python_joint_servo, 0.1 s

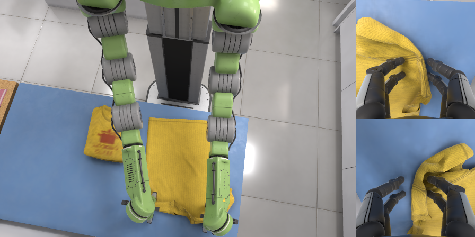R joints -19 47 15 27 34 -107 -126, 643 -5 819, 0 0 -100, -100 1 0, 46, tips 18 -31 147, 18 31 146, -18 31 146, -18 -31 146. L joints 5 33 24 39 40 -118 -146, 641 253 820, 0 0 -100, 100 0 0, 45, tips 18 31 146, 18 -30 146, -18 -31 147, -18 30 146. Torso joints 693. Base. Camera 607 122 2000, -30 -6 -95, -16 99 -1
right.servo_j([-0.330, 0.820, 0.259, 0.467, 0.597, -1.874, -2.206])
right.gripper.move(0.046)
right.move_thumb(0.018, -0.031, 0.147)
right.move_index(0.018, 0.031, 0.146)
right.move_middle(-0.018, 0.031, 0.146)
right.move_ring(-0.018, -0.031, 0.146)
left.servo_j([0.096, 0.580, 0.415, 0.683, 0.692, -2.063, -2.546])
left.gripper.move(0.045)
left.move_thumb(0.018, 0.031, 0.146)
left.move_index(0.018, -0.030, 0.146)
left.move_middle(-0.018, -0.031, 0.147)
left.move_ring(-0.018, 0.030, 0.146)
torso.move(0.693)
base.move(0.000, 0.000, 0.000)

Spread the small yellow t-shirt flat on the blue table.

right.servo_j([-0.330, 0.814, 0.259, 0.478, 0.586, -1.859, -2.213])
right.gripper.move(0.045)
right.move_thumb(0.018, -0.031, 0.146)
right.move_index(0.018, 0.032, 0.146)
left.servo_j([0.101, 0.586, 0.408, 0.683, 0.692, -2.048, -2.558])
left.move_middle(-0.018, -0.031, 0.146)
